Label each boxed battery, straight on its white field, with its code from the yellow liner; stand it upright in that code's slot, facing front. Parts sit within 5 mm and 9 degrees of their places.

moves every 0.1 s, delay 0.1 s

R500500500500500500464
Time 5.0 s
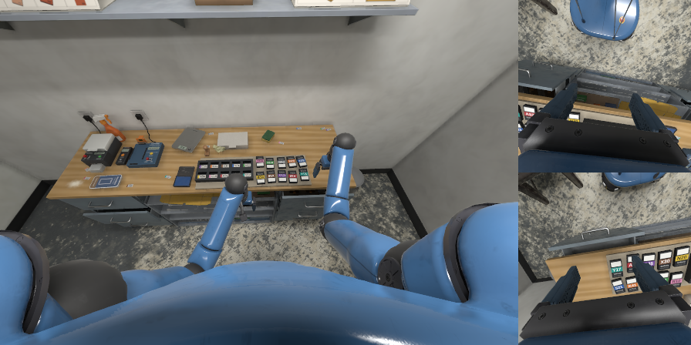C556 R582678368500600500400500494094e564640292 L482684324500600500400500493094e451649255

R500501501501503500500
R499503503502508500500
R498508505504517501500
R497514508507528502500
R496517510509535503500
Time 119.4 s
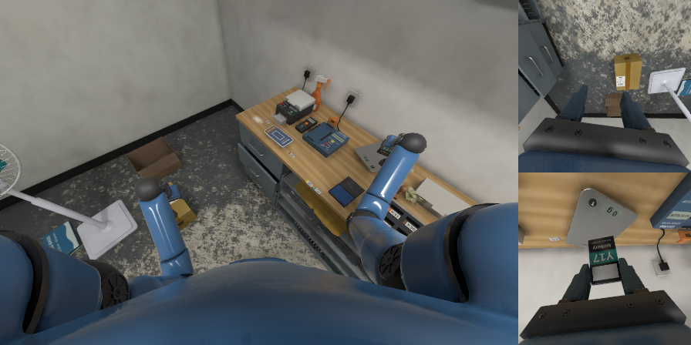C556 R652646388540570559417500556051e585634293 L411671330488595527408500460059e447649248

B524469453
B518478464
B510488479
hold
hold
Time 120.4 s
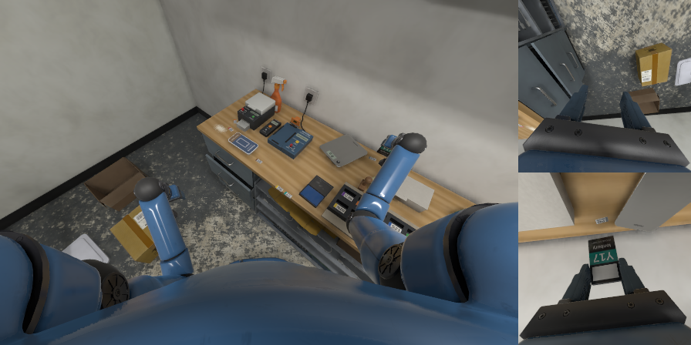C556 R651646388539570559417500556051e585634293 L410670330488595527408500460059e447649248

hold
hold
hold
R503505503
R507512508
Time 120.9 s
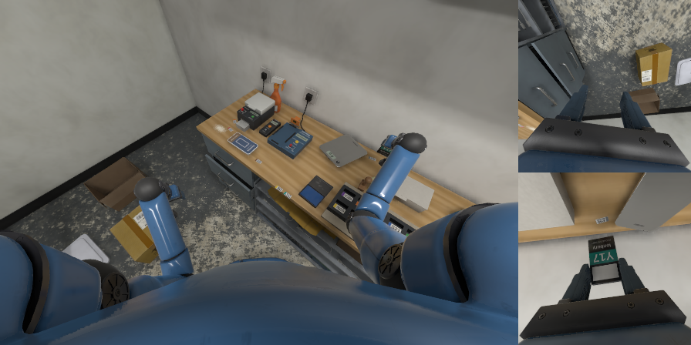C556 R651646388539570559417500556051e585634293 L410670330488595527408500460059e447649248

R512521515
R515528520
R517532521
R517531521
R512523516500501500500
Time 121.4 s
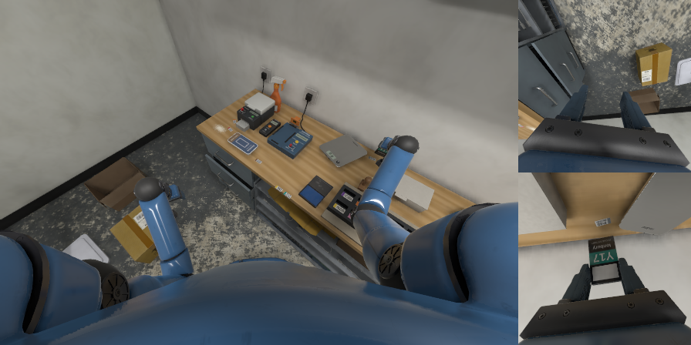C556 R658659396539571559417500556051e588630298 L410670330488595527408500460059e446649248

R507514509
R503505504
hold
R500499500
hold
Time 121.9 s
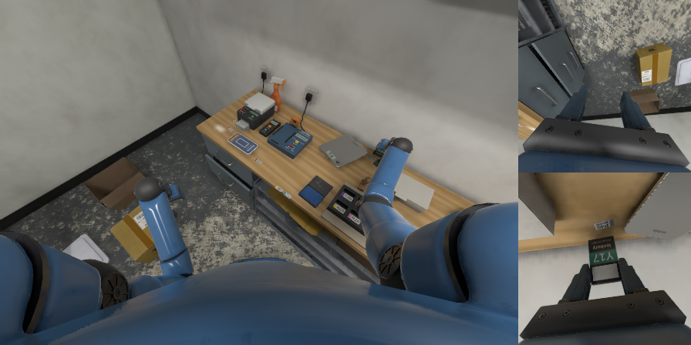C556 R662666401540571558417500556051e591625302 L410670330488595527408500460059e446649248

R500500500
R500503501
R500506502
R500508503
R500510502
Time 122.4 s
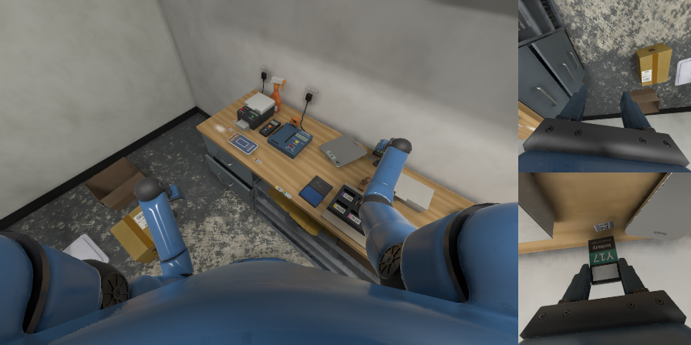C556 R662668402540571558417500556051e591625303 L410670330488595527408500460059e446649248

R500509501
R500507500
R500504500
R500503499
R499503498
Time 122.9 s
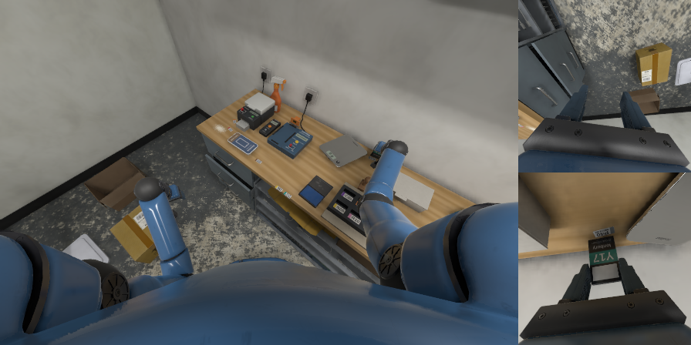C556 R662672403540570559417500556051e592624304 L410670330488595527408500460059e446649248

R499503497
R498503497
R498503496
R498503496499500501500
R498503496
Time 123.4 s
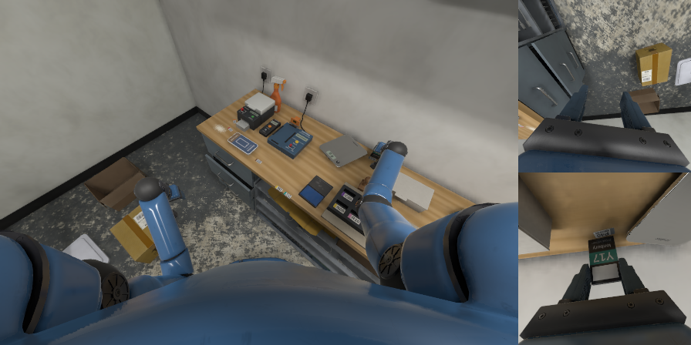C556 R661672402540570559417500556051e591626302 L410670330488595527408500460059e446649248

R497503495499504501500
R496503494499509501500
R494503492499515501500
R493503490499519501500
R491503489499522501500
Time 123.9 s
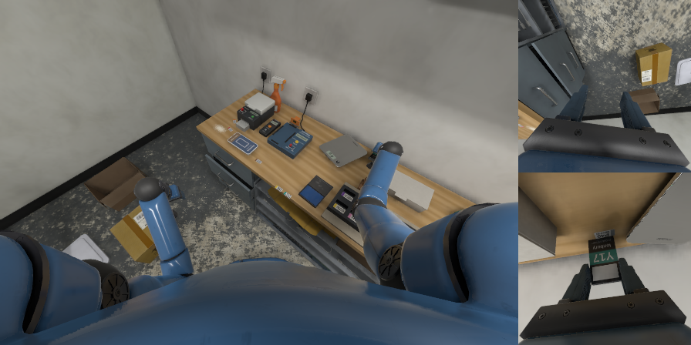C556 R660672399547570554425500566051e588628302 L410670330488595527408500460059e446649248

R490503489499523501500
R486504488499520501500
R481504488499516501500
R477503487500510501500
R476503487
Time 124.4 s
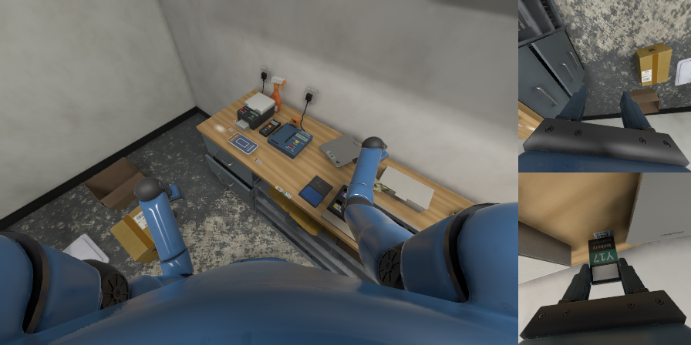C556 R653672394563570533454500589051e580630303 L410670330488595527408500460059e446649248

R476503487
R475503487
R475503488
R476504488
R476504488
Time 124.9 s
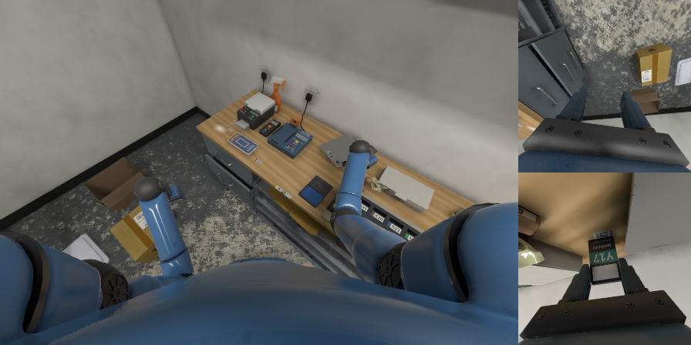C556 R640672387565569532456500590051e572637295 L410670330488595527408500460059e446649248

R475504487499499502500
R478503489499492502500
R481503490499487502500
R483503489499494501500
R483503488499505501500
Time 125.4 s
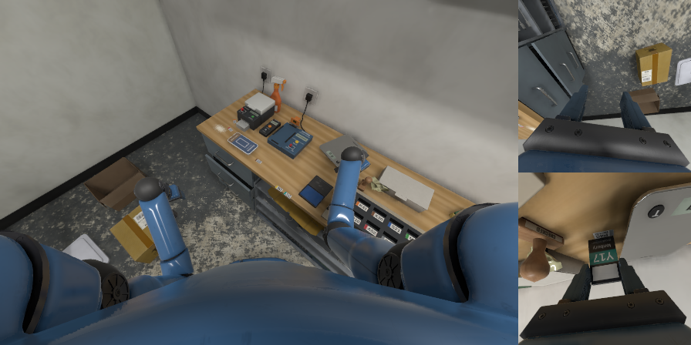C556 R628672381561570538447500585051e566643284 L410670330488595527408500460059e447649248

R484503489499514501500
R484504490499520501500
R481503491500520501500
R478503491500518502500
R480504493499519502500
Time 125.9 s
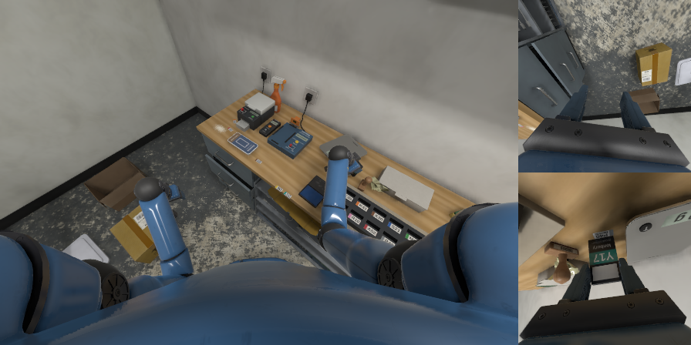C556 R619672376569569523469500595051e562643285 L410670330488595527408500460059e447649248

R483504495499521502500
R481504497500521502500
R479504498500519502500
R478504499500519502500
R478504501500520502500
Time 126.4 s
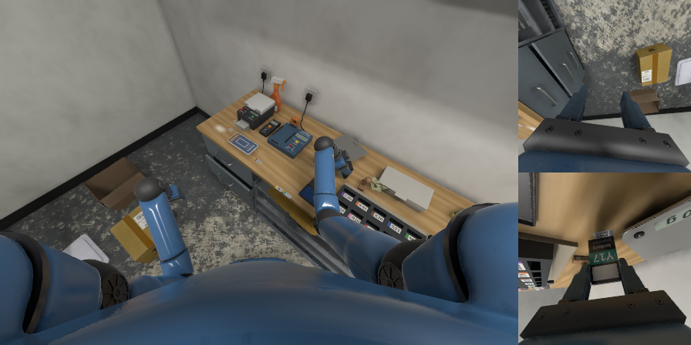C556 R609672374572570497504500600051e559638297 L410670330488595527408500460059e446649248

R477504503500518502500
R476504505500514501500
R476504507500509501500
R476504508
R481504506
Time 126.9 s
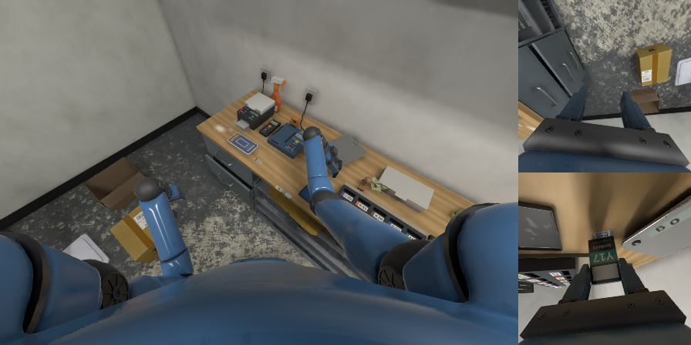C556 R596672376568569477532500595051e556629310 L410670330488595527408500460059e446649248

R486504504
hold
R497504500
hold
hold
R497504500
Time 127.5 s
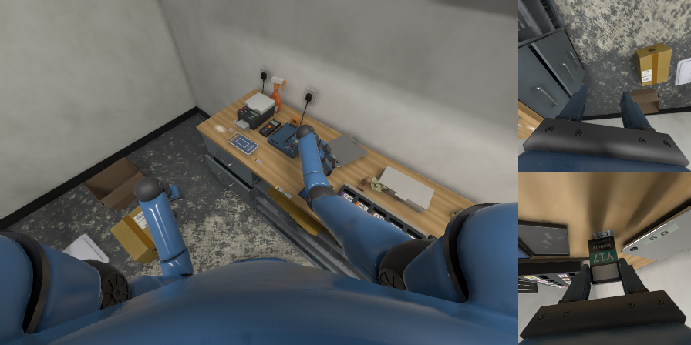C556 R591672378568569477533500595051e553627312 L410670330488595527408500460059e446649248

R495504501501501502500
R490504503501502502500
R485504506
R480504508
R477504509500499501500
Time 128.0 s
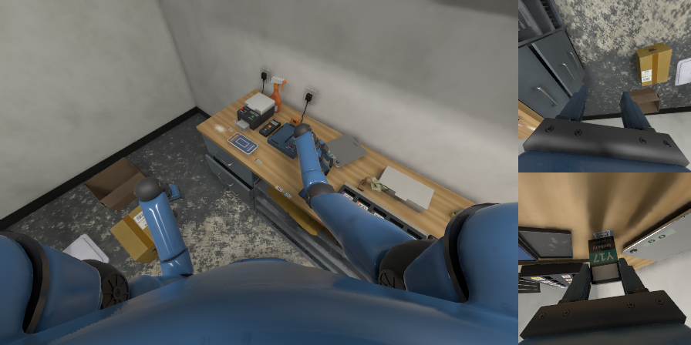C556 R587672379567570476534500594051e552626314 L410670330488595527408500460059e446649248

R478504508500492502500
R481504507500484502500
R486504505500480502500
R489504503500478502500
R489504502500477502500
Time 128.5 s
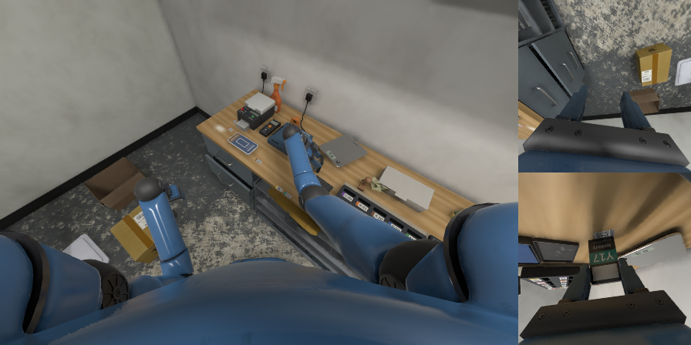C556 R577672383571570489515500599051e547628311 L410670330488595527408500460059e447649248

R487504501500478501500
R482504499500484501500
R476504497500491502500
R474504496500496502500
R474504495
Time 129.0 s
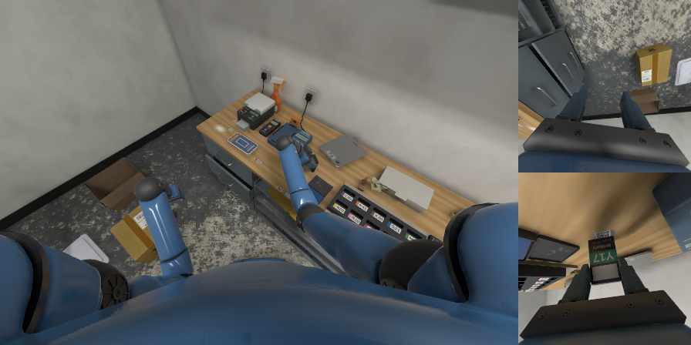C556 R568672383571569513482500598051e544636298 L410670330488595527408500460059e446649248

R473504495
R473504495
R474504494
R474504494
R473504495
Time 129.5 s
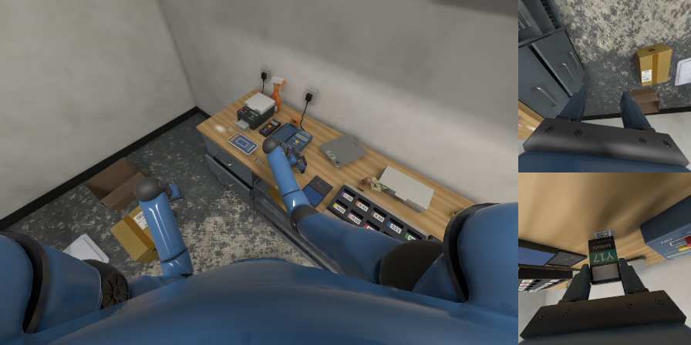C556 R554672381571569514481500598051e539636298 L410670330488595527408500460059e446649248

R473504495
R473504495
R473504494
R473504494
R474504495499499502500
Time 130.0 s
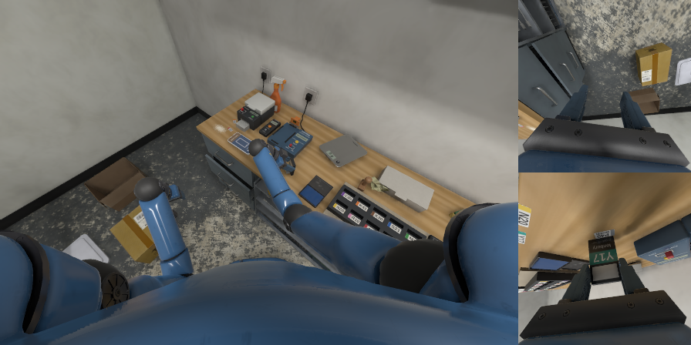C556 R541672378571569514481500598051e533634298 L410670330488595527408500460059e446649248

R474504495499496502500
R476504495499491502500
R482504496499485502500
R487504497499480502500
R490504497499477501500
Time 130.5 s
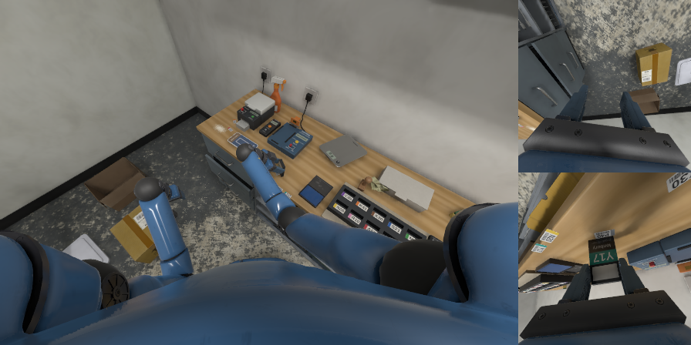C556 R528672376569570521472500596051e529635294 L410670330488595527408500460059e446649248

R490504496499477501500
R491504496499478501500
R491504495499479502500
R491504494498484501500
R493504494499490501500
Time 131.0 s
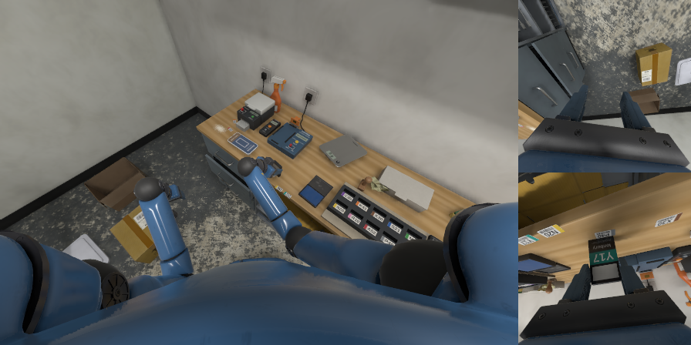C556 R522672374553569549433500574051e536643281 L410670330488595527408500460059e446649248

R496504496
hold
R499504498498500502500
hold
hold
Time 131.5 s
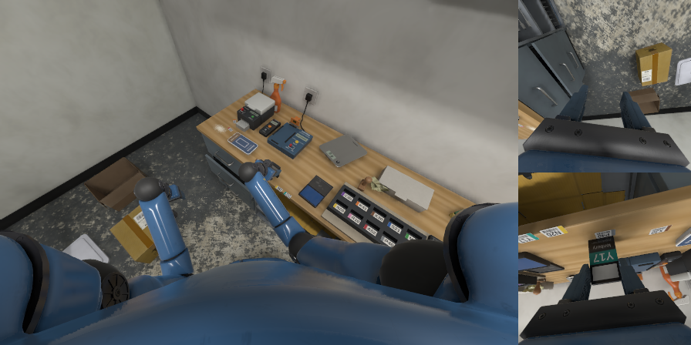C556 R520672372549569553426500567051e537644277 L410670330488595527408500460059e446649248

R499504498498498501500
R497504496498497501500
R494504492
R492504489
R491504489499501501500
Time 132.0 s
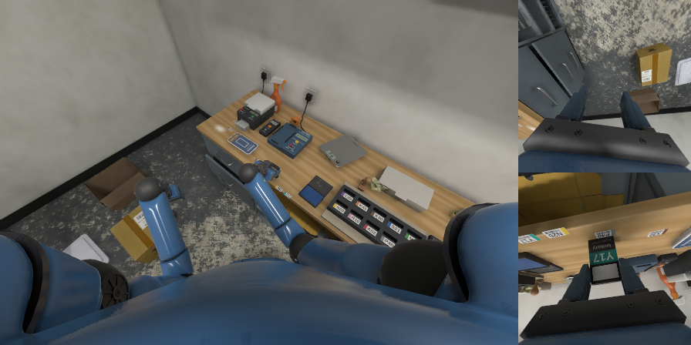C556 R518672371547570554424500565051e538645276 L410670330488595527408500460059e446649248

R492504490
R494504492
R496504494
R497504495
hold
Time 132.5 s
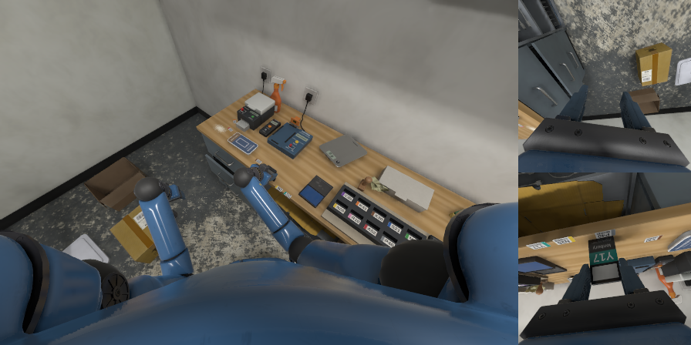C556 R515672367547569554425500566051e537645274 L410670330488595527408500460059e446649248

hold
hold
R501504500
R502504501
R503501502
R504497503
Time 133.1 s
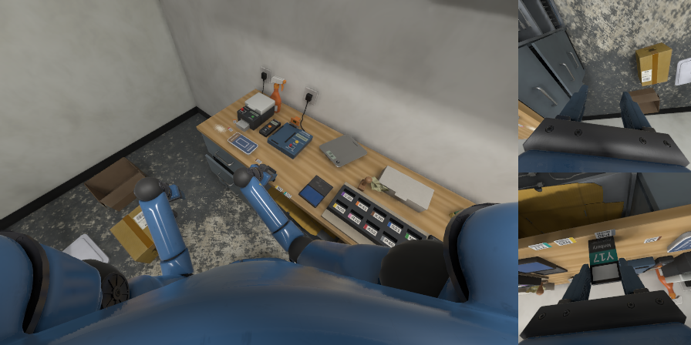C556 R515672367547570554425500566051e537645275 L410670330488595527408500460059e446649248

R503491503
R502487501
R501490500
hold
hold
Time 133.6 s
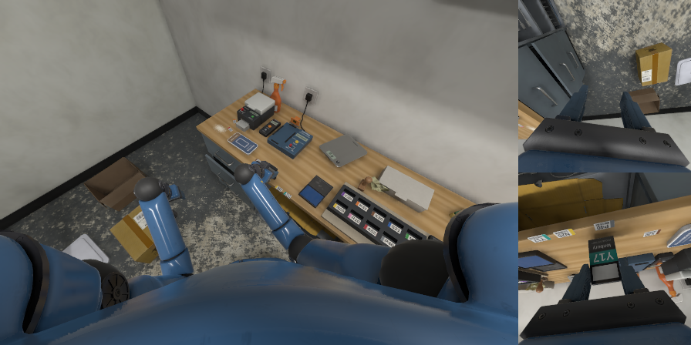C556 R516668367547570553425500566051e537645275 L410670330488595527408500460059e446649248

hold
R496500508
R492499518500498500500
R485498533499496500500
R480498546499494500500
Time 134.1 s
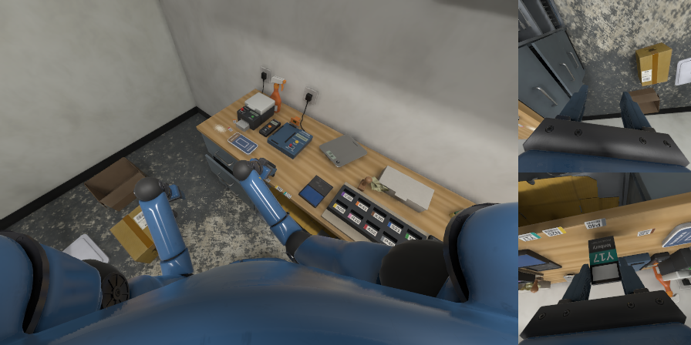C556 R514667371546570554424500565051e535643278 L410670330488595527408500460059e446649248

R477498552500494500500
R477498550501494501500
R483498537501495501500
R490498523500496500500
R495498511
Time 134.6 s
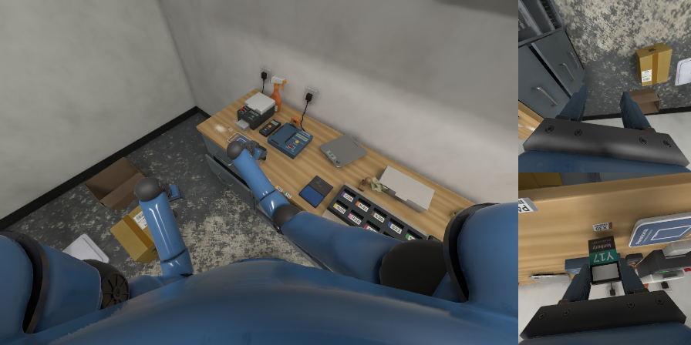C556 R503667397541571558418501557051e525632296 L410670330488595527408500460059e447649248

hold
hold
hold
R500503499
R500507499
R501510499
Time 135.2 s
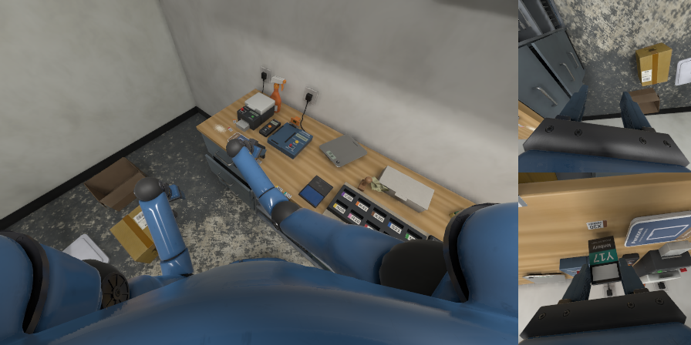C556 R502667399540571558417501556051e523630298 L410670330488595527408500460059e446649248

R501510499
R501508499
R500506500500500501500
R500504500
R500504499500500500500
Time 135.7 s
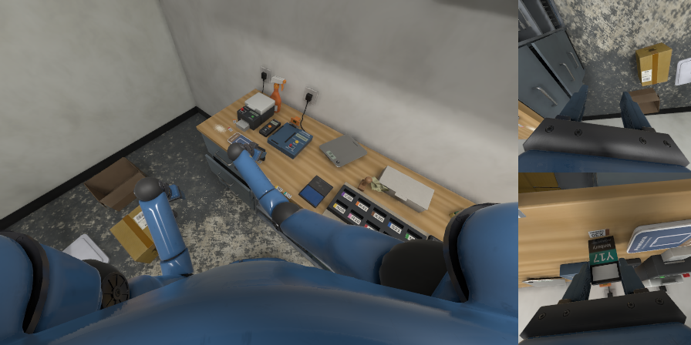C556 R502672398540571559417500556051e524631298 L410670330488595527408500460059e446649248

R499504499
R499504498
R498504497
R498504496
R498504496
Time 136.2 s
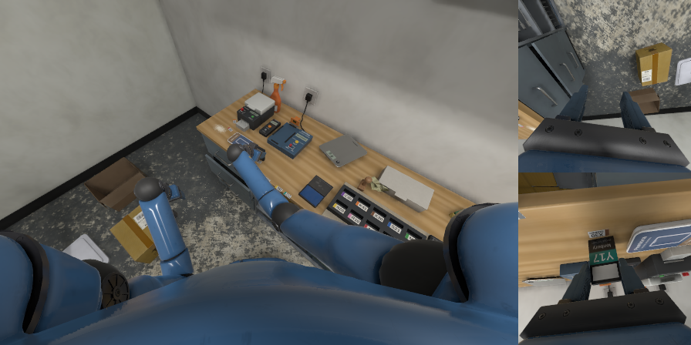C556 R502672398540570560417500556051e524631298 L410670330488595527408500460059e446649248

R498504496
R497504495
R496504493
R494504489499503501500
R492504487499506501500
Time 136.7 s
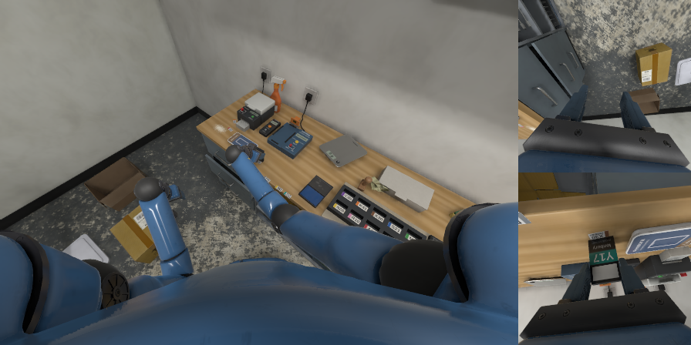C556 R500672396540570559417500556051e523631297 L410670330488595527408500460059e446649248

R492504488498508501500
R494504490498508501500
R496504493
hold
hold
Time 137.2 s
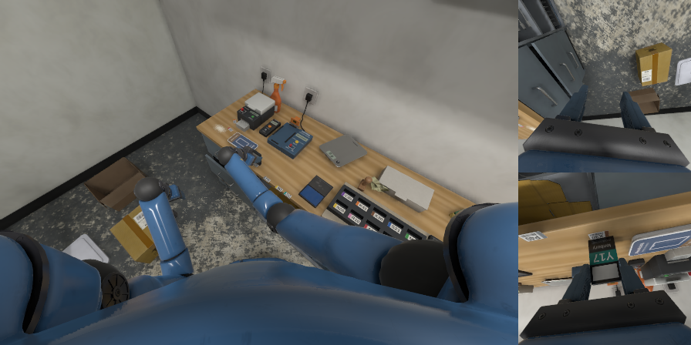C556 R497672392546570555424500565051e520629297 L410670330488595527408500460059e446649248

R500504498
R499504497499501501500
R496504493
R493504490498501501500
R491504489
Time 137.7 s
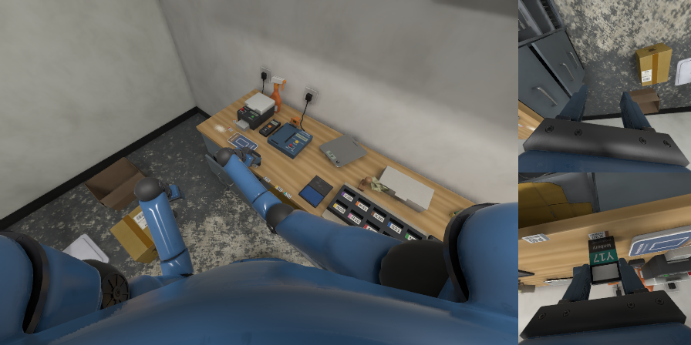C556 R496672390547569554424500565051e519630296 L410670330488595527408500460059e446649248

R492504490499501501500
R494504492499501501500
R496504494
R497504496
R498504497
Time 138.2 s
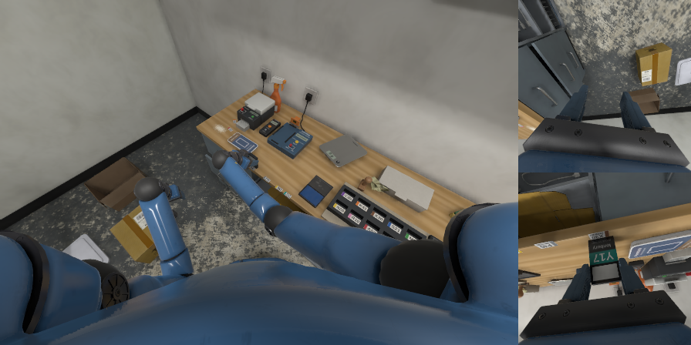C556 R492672386548570554425500566051e518630295 L410670330488595527408500460059e446649248

hold
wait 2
R500504499
R501504500
R502504501
R502503502
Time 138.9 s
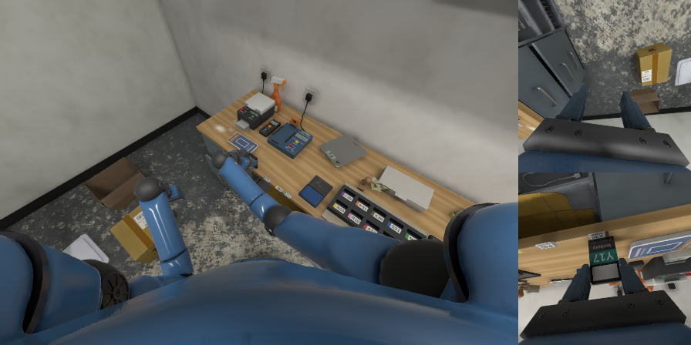C556 R492672386547570554425500566051e517630295 L410670330488595527408500460059e446649248

R503501503
R504497503
R503491502
R501487501
R500490500
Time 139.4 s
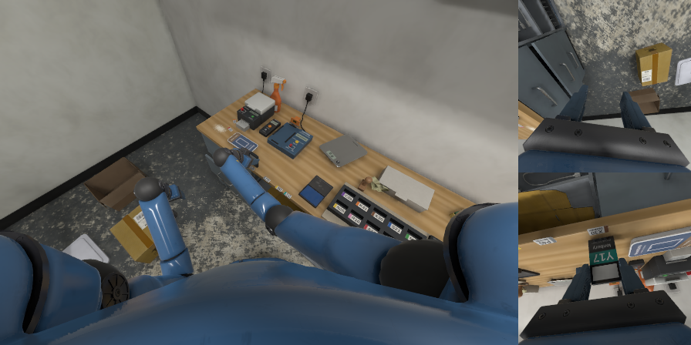C556 R494669387547571553425500566051e518630295 L410670330488595527408500460059e446649248

hold
hold
hold
R507497501500502500500
R515494501500504500500
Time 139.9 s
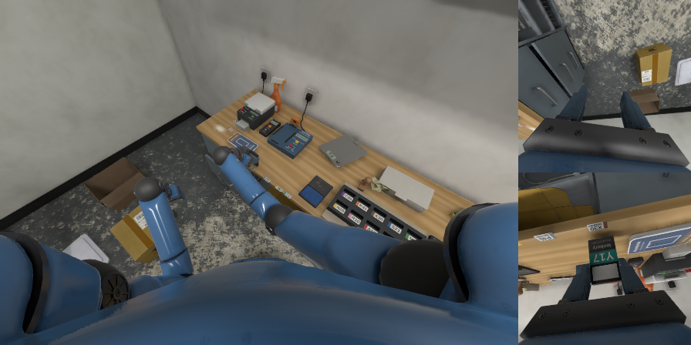C556 R494668387547571553425500567051e518630295 L410670330488595527408500460059e446649248

R528491502499508501500
R541488504499512501500
R549484506500514500500
R552483506500515499500
R550483505500514499500
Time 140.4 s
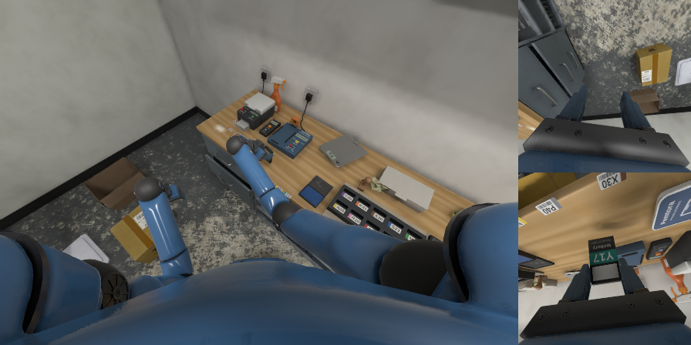C556 R514661389556572542440500580051e524631298 L410670330488595527408500460059e446649248

R544485504500513499500
R531489503500509499500
R519493502501506499500
R509496501
R502499500
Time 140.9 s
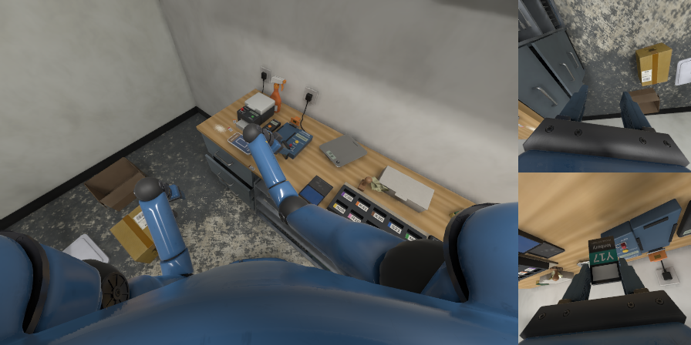C556 R532655391563571532455500589051e530630303 L410670330488595527408500460059e446649248

hold
hold
hold
B503501502
B508502505
B513503508
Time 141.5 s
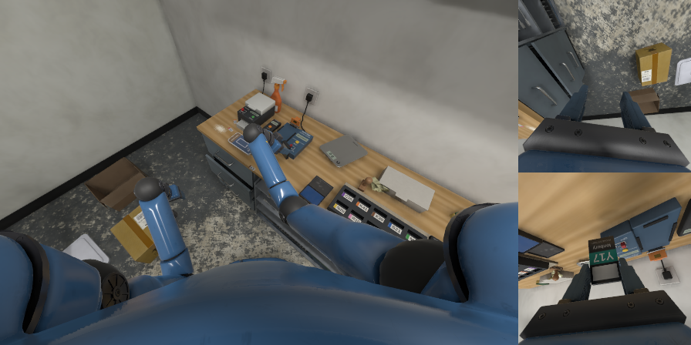C556 R532655392563571532456500590051e530630303 L410670330488595527408500460059e446649248

B518505511
B522507515
B526508517
B529509519
R500499500 B532510521
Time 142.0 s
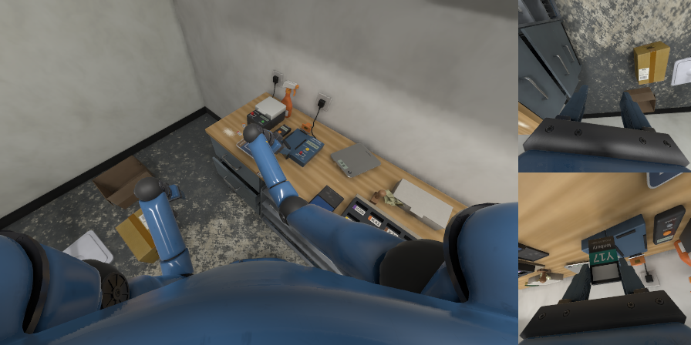C556 R532655392563571532455500590051e531630301 L410670330488595527408500460059e447649247

B534511523
B536511524
B536512524
B536511524
B534511523
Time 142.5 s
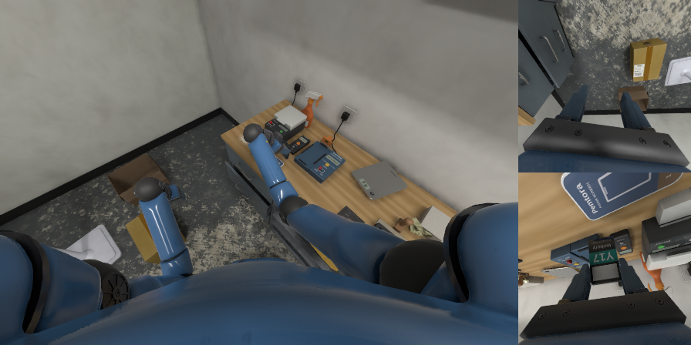C556 R532655391563571531456500590051e531630300 L410670330488595527408500460059e447649246

B533510522
B530510520
B528509518
B524507516
B520506514
